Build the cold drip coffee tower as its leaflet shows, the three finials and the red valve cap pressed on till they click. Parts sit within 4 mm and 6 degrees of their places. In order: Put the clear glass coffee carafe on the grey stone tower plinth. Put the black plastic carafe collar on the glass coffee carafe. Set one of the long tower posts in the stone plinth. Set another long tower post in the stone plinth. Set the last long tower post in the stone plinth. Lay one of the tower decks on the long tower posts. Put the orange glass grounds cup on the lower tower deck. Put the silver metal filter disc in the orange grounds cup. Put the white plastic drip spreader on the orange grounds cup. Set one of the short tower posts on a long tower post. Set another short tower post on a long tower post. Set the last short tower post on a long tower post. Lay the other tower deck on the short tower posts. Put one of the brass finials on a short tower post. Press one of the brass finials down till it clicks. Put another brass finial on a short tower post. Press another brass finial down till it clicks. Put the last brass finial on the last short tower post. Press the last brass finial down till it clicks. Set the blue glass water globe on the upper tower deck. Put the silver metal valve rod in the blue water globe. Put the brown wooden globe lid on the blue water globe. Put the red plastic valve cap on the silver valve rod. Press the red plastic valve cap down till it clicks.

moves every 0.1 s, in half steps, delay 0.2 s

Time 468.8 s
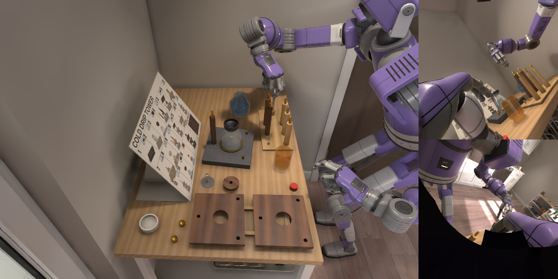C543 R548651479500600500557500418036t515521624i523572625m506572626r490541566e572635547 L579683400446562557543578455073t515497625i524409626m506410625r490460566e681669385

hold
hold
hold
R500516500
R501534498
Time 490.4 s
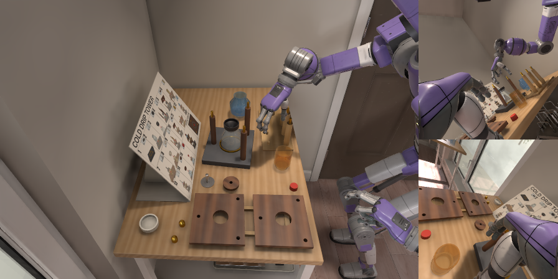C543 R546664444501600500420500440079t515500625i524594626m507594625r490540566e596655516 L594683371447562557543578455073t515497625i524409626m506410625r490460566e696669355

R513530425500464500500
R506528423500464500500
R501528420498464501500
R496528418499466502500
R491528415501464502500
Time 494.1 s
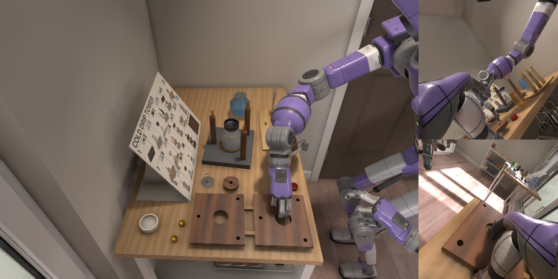C543 R546701390500600500493500400065t515504625i524585626m507584626r490540566e585646476 L594683371446562557543578455073t515497625i524409626m506410625r490460566e696669355

Rt500502500i500501500
Rt500505500i500496500m500496499r500500499
Rt500514500i500492500m499491499r500500497
Rt501521498i499488499m499488498
Rm499490498r500500497
Rt501522498i499489499m500489498r500500497
R500496500i500489499
R500482500r500500497e493484504
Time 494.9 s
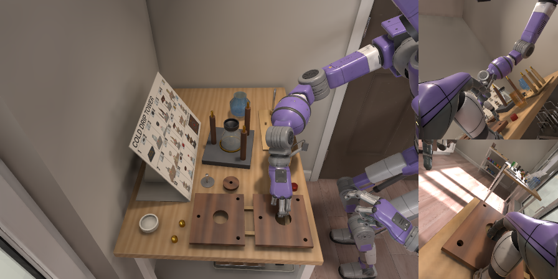C543 R546701390500600500493500400060t515508625i523583625m506583625r490541562e585646476 L594683371446562557543578455073t515497625i524409626m506410625r490460566e696669355

R501464502e485466511
R498446507r500501497
R494436516
R486426536500502500500
R480422552m499489498r500501498
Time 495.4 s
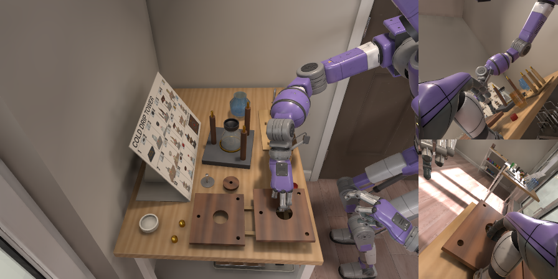C543 R546692391500600500493500400060t515508625i524582625m507583625r490541558e583640478 L594683371446562557543578455073t515497625i524409626m506410625r490460566e696669355

R477422561498502501500
R475422562498504501500
R475422562
R477422561499502498500
R475422564
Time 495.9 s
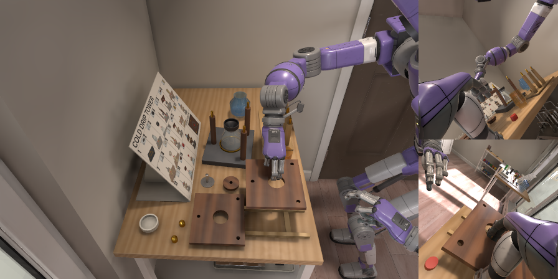C543 R540671406499600500490500401060t515508625i523582625m507583625r490542556e580631490 L594683371446562557543578455073t515497625i524409626m506410625r490460566e696669355

R475426562500502500500
R474428564500504500500
R474436566
R473448571500502500500
R473462571500504500500
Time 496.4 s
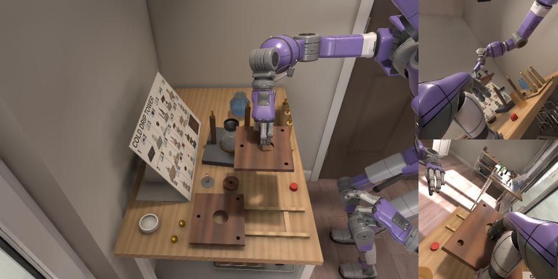C543 R533651423500600500488499401060t515508625i523582625m507583625r490542556e580622501 L594683371446562557543578455073t515497625i524409626m506410625r490460566e696669355

R469474576e507478531
R469486578500504500500
R469498583500504500500
R466508588
R464518588500504500500
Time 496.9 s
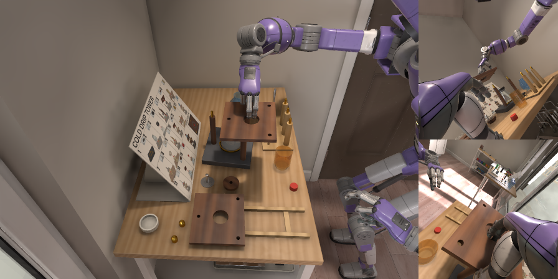C543 R525643445500600500484500401060t515508625i523582625m507583625r490542556e582616509 L594683371446562557543578455073t515497625i524409626m506410625r490460566e696669355

R465524590
R469524585500504500500
R473520571500504500500
R479522554
R486524536
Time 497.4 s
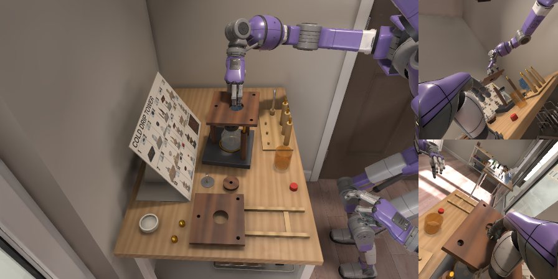C543 R516649468500600500481500402060t515508625i523582625m507583625r490542556e584618515 L594683371446562557543578455073t515497625i524409626m506410625r490460566e696669355

R491526519
R496524507
R500514500
hold
R500500500t502521498r500501500
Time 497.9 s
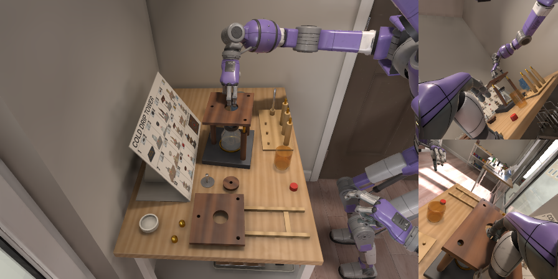C543 R513655475500600500481500402060t515508625i523582625m507583625r490542556e584620514 L594683371447562557543578455073t515497625i524409626m506410625r490460566e696669355

hold
hold
R499502498499502502500
R499504498497502505500e507500517
R499506498498502507500e505504517
R499504498
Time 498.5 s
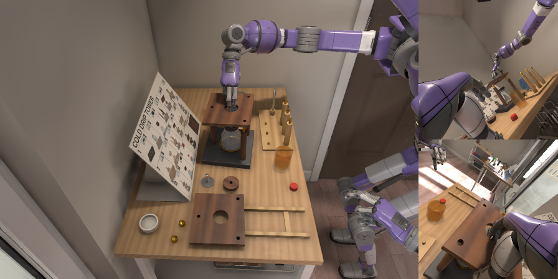C543 R513656475499600500480500402060t516508625i523582625m507583625r490543556e584621515 L594683371447562557543578455073t515497625i524409626m506410625r490460566e696669355

R499510498
R499512498499500502500
R500516500
R501516502
R500516500
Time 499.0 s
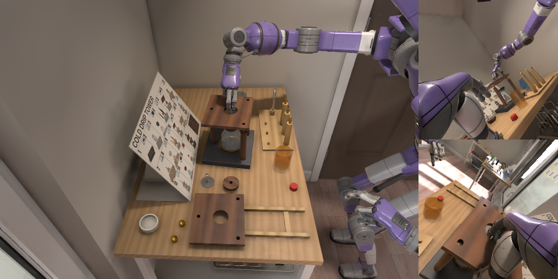C543 R512659475496600499479499402060t516508625i523582625m507583625r490543556e586623517 L594683371447562557543578455073t515497625i524409626m506410625r490460566e696669355

R499516498
R500516500
R502514499
R500508500
R500502500
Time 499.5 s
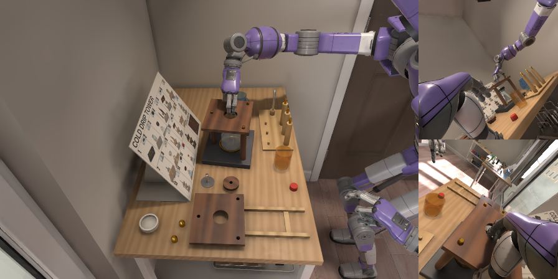C543 R512664475496600499479498402060t516508625i523582625m507583625r490543556e586625518 L594683371446562557543578455073t515497625i524409626m506410625r490460566e696669355

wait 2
Rt501516499i500492500m499492499
R500500500t500505500i500497500m500497500
Rt500499500i500501500m500501500
R500498500t500499500i500501500m500501500
Rt500499500i500502500m500502500
R500494500t500498500i500502500m500502500
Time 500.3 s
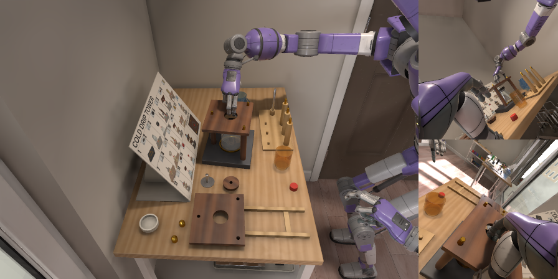C543 R512664475496600499479498402062t516506625i523583626m507583626r490543556e586626518 L594683371446562557543578455073t515497625i524409626m506410625r490460566e696669355

R500484500t500494500i500508500m500507500r500499502
R500472500500502500500t500493500i500510500m499509500r500499505
R506460494t500496500i500507500r500497506
R514454485500504500500r500498507
R531460470500510500500e513488529
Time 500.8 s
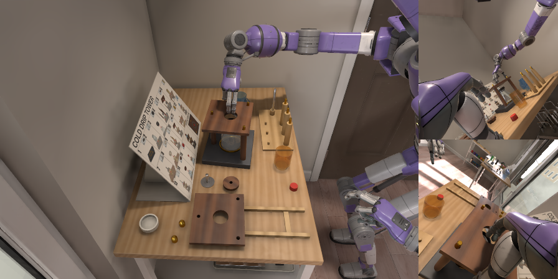C543 R513660474496600499478498402078t515499625i523593626m507592626r490542559e586624518 L594683371446562557543578455073t515497625i524409626m506410625r490460566e696669355

R549472456499516498500r500500503e521494542
R563480445499520496500r500500502
R567486438499522496500
R568498435499522498500
R566512440498520499500
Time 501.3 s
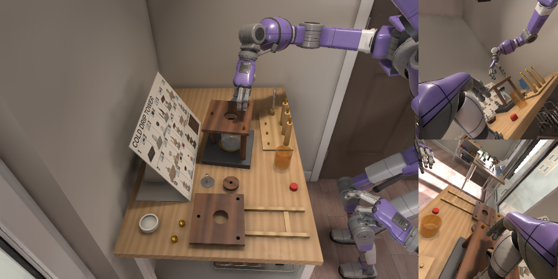C543 R525651463497600500465499406080t515499625i523594626m506594626r490540566e590622526 L594683371447562557543578455073t515497625i524409626m506410625r490460566e696669355

R564528443497520497500
R560542444499520496500
R560554444499518496500e502516499
R555558448499518498500
R550556451499516498500
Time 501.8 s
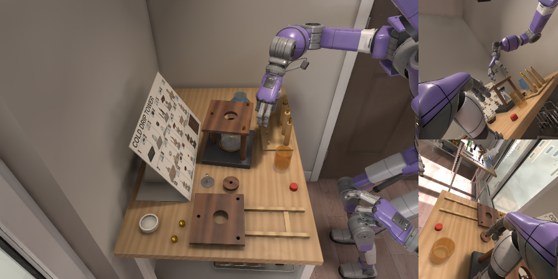C543 R543658447498600500448499415080t515499625i523594626m506594626r490540566e593625530 L594683371447562557543578455073t515497625i524409626m506410625r490460566e696669355

R545552457499514498500
R534546469499510498500
R521538481499506498500
R512534490499504498500
R505528496500502500500
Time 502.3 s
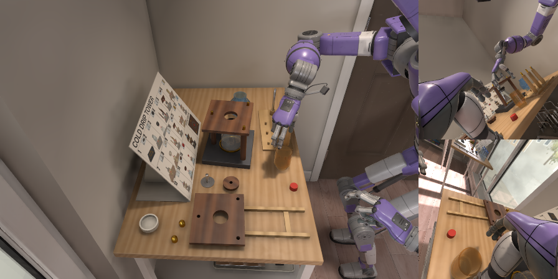C543 R555672436500600500437500422080t515499625i523594626m506594626r490540566e592631527 L594683371447562557543578455073t515497625i524409626m506410625r490460566e696669355

R500516500
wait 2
R500500500
R500502500t500502500i500498500m500499500
R500516500t500503500i500499500m500498500
R500532500t500510501i500496501m500495500r500500498
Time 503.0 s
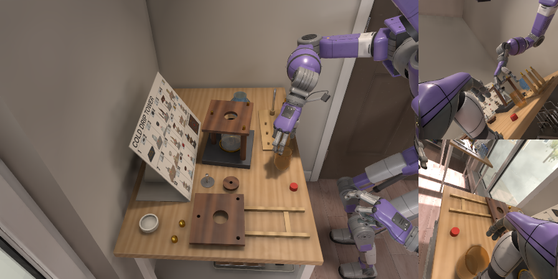C543 R555677435500600500436500423080t515499625i523594626m506594626r490540566e592635526 L594683371446562557543578455073t515497625i524409626m506410625r490460566e696669355

R500542500500498500500t499501500i501500500m500499500r499500500
R500544500t500507500i500496500m500496499r500500499
R502538499t500496499i500501499m500502500r500500501
R502530499
R500514500
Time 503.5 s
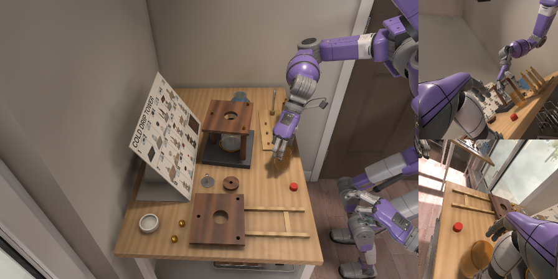C543 R555685435500600500437500422070t515505625i524591626m506590625r490540565e594639526 L594683371446562557543578455073t515497625i524409626m506410625r490460566e696669355

Re499494502
hold
hold
Rt500503500i500497500m500498500
Rt500506500i500494500m500495500
